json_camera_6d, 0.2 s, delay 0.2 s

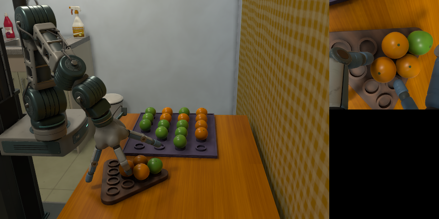R -124 170 979, 32 84 44, 33 34 -88, 58, tips 0 -38 157, 119 0 143, 0 38 158, -118 0 143. Base. Camera 580, -3 -93 -37
{"arm": {"position": [-0.124, 0.170, 0.979], "rotation": [0.889, -0.427, 0.163, 0.326, 0.340, -0.882], "gripper": 0.058, "thumb": [0.000, -0.038, 0.157], "index": [0.119, 0.000, 0.143], "middle": [0.000, 0.038, 0.158], "ring": [-0.118, 0.000, 0.143]}, "base": [0.000, 0.000, 0.000]}

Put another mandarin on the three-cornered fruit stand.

{"arm": {"position": [-0.097, 0.121, 0.986], "rotation": [0.877, -0.415, 0.241, 0.391, 0.327, -0.861], "gripper": 0.058, "thumb": [0.000, -0.038, 0.158], "index": [0.124, 0.000, 0.138], "middle": [0.000, 0.038, 0.157], "ring": [-0.124, 0.000, 0.138]}, "base": [0.000, 0.000, 0.000]}
